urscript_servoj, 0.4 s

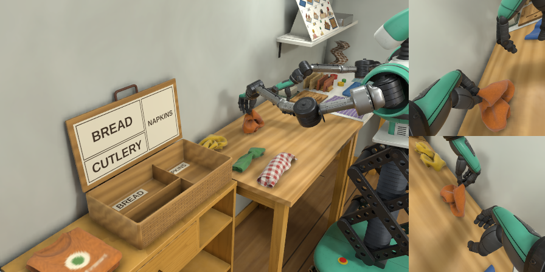R joints 68 34 -67 93 46 -65 36, 586 -61 916, 2 1 -100, 94 35 2, 45, tips 15 17 124, 21 76 126, 4 77 125, -12 78 122, -28 79 109. L joints 68 24 -58 58 75 -51 -25, 680 91 901, 10 -10 -99, -70 70 -14, 0, tips 13 -40 125, 21 -51 126, 5 -49 125, -13 -47 121, -28 -49 109. Torso joints 271. Base. Camera -218 1688 1712, 53 -71 -46, -80 -59 0
servoj([1.1802, 0.5852, -1.1734, 1.6153, 0.8047, -1.1305, 0.6276]) # right
rq_move(136) # right
set_thumb([0.015, 0.017, 0.124]) # right
set_index([0.021, 0.076, 0.126]) # right
set_middle([0.004, 0.077, 0.125]) # right
set_ring([-0.012, 0.078, 0.122]) # right
set_little([-0.028, 0.079, 0.109]) # right
servoj([1.1924, 0.4151, -1.0040, 1.0110, 1.3149, -0.8847, -0.4348]) # left
rq_move(255) # left
set_thumb([0.013, -0.040, 0.125]) # left
set_index([0.021, -0.051, 0.126]) # left
set_middle([0.005, -0.049, 0.125]) # left
set_ring([-0.013, -0.047, 0.121]) # left
set_little([-0.028, -0.049, 0.109]) # left
set_torso([0.271])
set_base([0.000, 0.000, 0.0000])

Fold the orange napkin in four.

rq_move(135) # right
set_index([0.021, 0.076, 0.125]) # right
servoj([1.2022, 0.4259, -0.9975, 1.0325, 1.3157, -0.9074, -0.4171]) # left
set_thumb([0.016, -0.061, 0.117]) # left
set_index([0.020, -0.038, 0.121]) # left
set_middle([0.005, -0.045, 0.123]) # left
